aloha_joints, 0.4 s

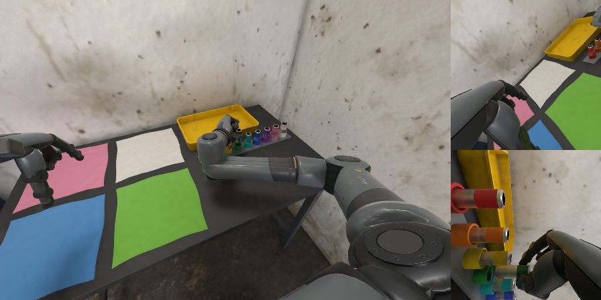R joints 43 51 -60 106 -12 -102 45, 615 -289 896, 16 -83 -54, 95 -3 32, 5, tips 17 33 123, 25 63 124, 6 45 64, -14 43 57. L joints 88 101 -69 125 -88 64 -141, 471 193 1023, 0 0 -100, -99 17 0, 71, tips 17 13 122, 29 -105 124, 6 -44 75, -13 -40 67. Torso joints 548. Base. Camera 127 -32 1308, 68 -28 -68, -38 -92 0
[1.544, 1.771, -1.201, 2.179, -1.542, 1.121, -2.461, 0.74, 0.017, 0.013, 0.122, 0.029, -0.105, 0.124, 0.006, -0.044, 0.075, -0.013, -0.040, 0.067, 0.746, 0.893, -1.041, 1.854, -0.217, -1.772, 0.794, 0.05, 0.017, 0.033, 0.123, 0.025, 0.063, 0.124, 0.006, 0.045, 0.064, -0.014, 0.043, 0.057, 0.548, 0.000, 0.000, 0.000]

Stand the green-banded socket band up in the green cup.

[1.541, 1.771, -1.203, 2.182, -1.546, 1.116, -2.458, 0.74, 0.017, 0.013, 0.122, 0.029, -0.105, 0.123, 0.006, -0.044, 0.075, -0.013, -0.040, 0.067, 0.752, 0.899, -1.051, 1.858, -0.189, -1.776, 0.789, 0.00, 0.022, 0.053, 0.116, 0.023, 0.043, 0.116, 0.006, 0.045, 0.064, -0.013, 0.043, 0.057, 0.550, 0.000, 0.000, 0.000]
